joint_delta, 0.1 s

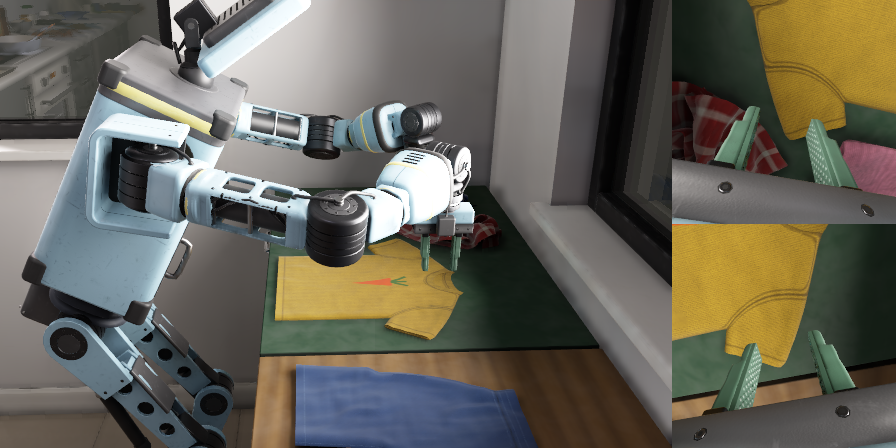R joints 106 25 -75 79 79 -98 -39, 584 -145 918, -1 0 -100, 100 1 -1, 45. L joints 95 21 -56 80 64 -110 -41, 584 150 923, 1 0 -100, -100 -1 -1, 45. Torso joints 405. Base. Camera 333 -1433 1533, 3 92 -38, 100 -4 0

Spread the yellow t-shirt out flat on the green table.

R494488495479493510491500 L504494482478501521493500
